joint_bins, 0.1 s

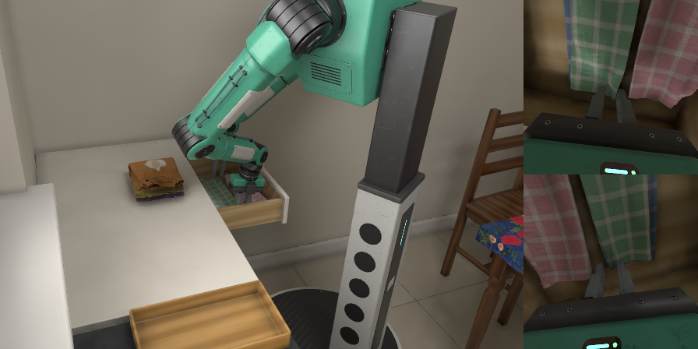R joints 51 16 -106 54 71 -39 -97, 575 -104 690, 9 15 -99, 52 84 17, 20. L joints 37 13 -102 78 32 -72 55, 360 27 690, 8 15 -99, -53 -83 -17, 20. Torso joints 836. Base. Camera -490 1203 1633, 48 -73 -49, -81 -58 7

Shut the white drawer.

129 128 127 129 127 125 130 47 128 128 129 128 131 130 126 46 128 128 128 128
